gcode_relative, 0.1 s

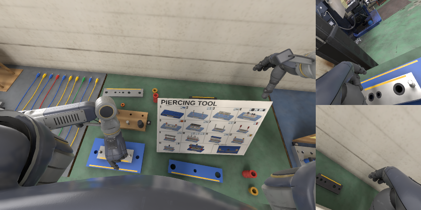R 432 -300 326, 0 0 -100, 100 0 0, 96, tips 15 -12 123, 21 106 124, 4 106 125, -13 107 122, -28 104 102. L 160 193 86, 0 0 -100, 96 26 0, 71, tips 15 12 123, 15 -105 123, 6 -43 75, -10 -40 66, -22 -39 60. Base. Head 8 62. Camera 96 9 694, 46 7 -88, 14 -99 0

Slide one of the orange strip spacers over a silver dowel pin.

T2 G91 G1 X5.1 Y-0.6 Z2.8 A0.0 B0.0 C0.0 S60.1
T2 M100 (thumb) 0.0 -12.2 0.6
T2 M100 (index) 0.1 14.1 2.0
